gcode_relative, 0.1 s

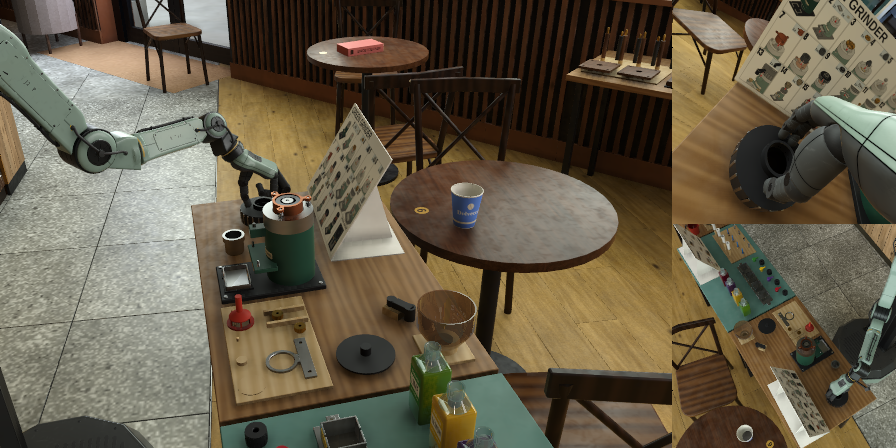R 646 312 854, 0 0 -100, 99 -13 0, 66, tips 20 13 148, 31 99 150, 8 98 150, -13 49 80. Base. Camera 446 -1311 1680, 21 85 -49, 97 -25 -1

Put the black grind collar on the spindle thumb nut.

G91 G1 X0.0 Y0.0 Z0.0 A0.0 B0.0 C0.0 S57.7
M100 (thumb) -0.1 1.7 0.0
M100 (index) 0.0 -2.5 0.0
M100 (middle) 0.0 -3.4 0.0
